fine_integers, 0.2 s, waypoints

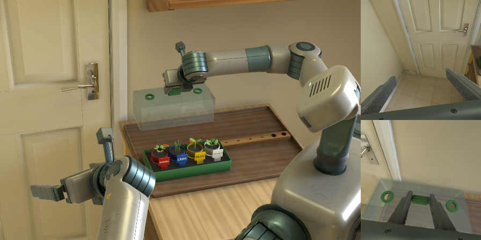R 750 -404 217, 56 -41 -72, -59 -81 0, 44. L 483 345 441, 82 -18 -54, -25 -97 -6, 128. Base. Camera -250 1006 1248, 47 -69 -56, -81 -59 5
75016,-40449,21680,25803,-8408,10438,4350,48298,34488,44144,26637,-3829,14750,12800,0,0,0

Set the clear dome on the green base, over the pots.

69980,-36974,23890,25793,-8439,10133,3746,48297,34479,44146,26632,-3834,14762,12800,1,2,1
